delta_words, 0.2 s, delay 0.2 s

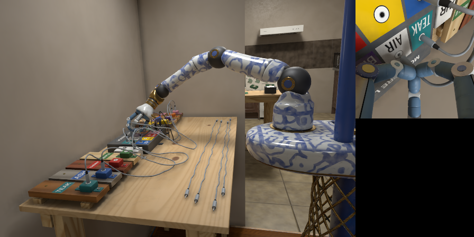R -243 312 1135, -62 66 -43, -60 -75 -30, 2, tips 0 -7 130, 9 4 133, -9 4 133. Base. Camera 395, -1 23 97, 100 6 0

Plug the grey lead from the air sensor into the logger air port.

R down 2 tipaway 0 close 2t500502499i492497494m509496493 B500500500
